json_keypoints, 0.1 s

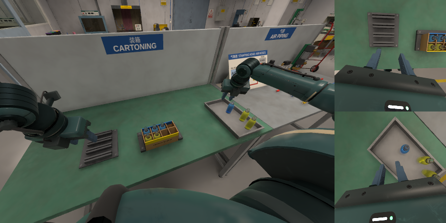R 456 -543 143, 31 -23 -92, -58 -81 0, 29. L 412 136 184, 33 -8 -94, -25 -97 0, 50. Base. Head -23 41. Camera 107 -33 496, 69 -29 -66, -39 -92 0
{"right": {"points": [419.4, -516.3, 253.9, 470.6, -523.4, 142.9, 442.0, -563.2, 143.1]}, "left": {"points": [371.7, 145.9, 297.2, 402.9, 102.0, 184.4, 420.3, 169.6, 184.5]}, "base": [0.0, 0.0, 0.000], "head": [-0.399, 0.719]}

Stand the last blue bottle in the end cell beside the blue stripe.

{"right": {"points": [422.4, -562.0, 247.9, 472.5, -574.4, 136.9, 440.0, -611.0, 137.1]}, "left": {"points": [371.8, 145.8, 297.2, 403.0, 101.9, 184.4, 420.4, 169.5, 184.5]}, "base": [0.0, -0.1, 0.000], "head": [-0.398, 0.719]}
